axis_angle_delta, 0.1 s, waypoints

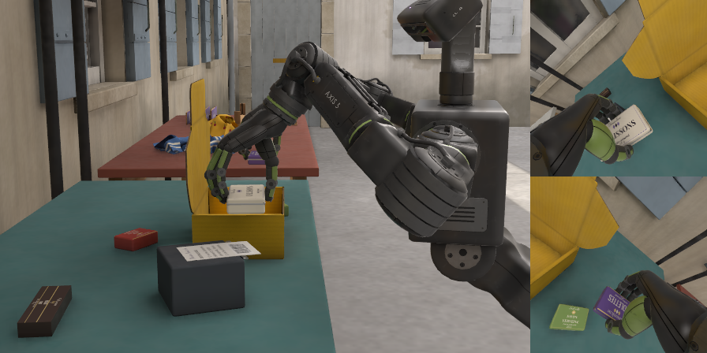R 457 -189 132, 1 1 -100, 98 21 1, 48, tips 15 15 124, 21 77 125, 4 77 125, -13 77 122, -28 73 109. L 345 353 154, 0 0 -100, -98 -21 0, 54, tips 16 -10 124, 21 -78 126, 4 -78 125, -13 -78 121, -27 -74 109. Base. Camera 45 1443 390, 23 -96 -18, -97 -24 -1

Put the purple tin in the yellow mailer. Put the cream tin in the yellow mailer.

right position: -0.3 2.1 -0.1; rotation: 0.01 0.23 -0.97 0.5; gripper: 3.3; thumb: 0.0 1.2 -0.2; index: 0.0 -0.6 -0.1; middle: 0.0 -0.4 -0.1; ring: 0.0 -0.2 -0.1; little: 0.0 0.0 0.0
left position: 0.0 -0.1 0.1; gripper: 3.9; thumb: 0.0 -1.3 -0.1; index: 0.0 0.6 -0.1; middle: 0.0 0.3 -0.1; ring: 0.0 0.2 0.0; little: 0.0 0.0 0.0
base: 0.0 0.0 0.0
